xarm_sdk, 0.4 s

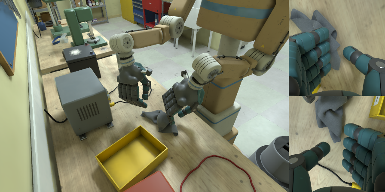R 559 0 1008, -12 23 -97, 94 35 -4, 27, tips 0 -28 180, 43 24 183, 14 24 183, -14 24 183, -43 24 183. L 452 132 967, 20 -27 -94, -90 33 -28, 27, tips 0 27 179, 43 -25 183, 14 -25 183, -14 -25 183, -43 -25 183. Camera 823 552 1514, -36 -69 -63, -87 50 -6
right.set_servo_cartesian([559.1, -0.5, 1008.0, -177.8, -14.9, 110.1])
right.set_gripper_position(145)
right.move_thumb(0.0, -27.9, 179.7)
right.move_index(42.7, 24.5, 183.2)
right.move_middle(14.2, 24.5, 183.2)
right.move_ring(-14.2, 24.5, 183.2)
right.move_little(-42.7, 24.5, 183.2)
left.set_servo_cartesian([451.7, 131.8, 967.1, -163.2, -10.2, -113.4])
left.set_gripper_position(145)
left.move_thumb(0.0, 27.1, 179.4)
left.move_index(42.7, -25.4, 183.1)
left.move_middle(14.2, -25.4, 183.1)
left.move_ring(-14.2, -25.4, 183.1)
left.move_little(-42.7, -25.4, 183.1)

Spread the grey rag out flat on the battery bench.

right.set_servo_cartesian([559.0, -0.3, 1007.9, -177.8, -14.8, 110.1])
right.set_gripper_position(146)
right.move_thumb(0.0, -28.0, 179.4)
right.move_index(42.7, 24.8, 183.3)
right.move_middle(14.2, 24.8, 183.3)
right.move_ring(-14.2, 24.8, 183.3)
right.move_little(-42.7, 24.8, 183.3)
left.set_servo_cartesian([458.0, 125.9, 940.0, -157.8, -10.4, -114.5])
left.set_gripper_position(139)
left.move_thumb(0.0, 28.0, 180.0)
left.move_index(42.7, -24.2, 184.0)
left.move_middle(14.2, -24.2, 184.0)
left.move_ring(-14.2, -24.2, 184.0)
left.move_little(-42.7, -24.2, 184.0)
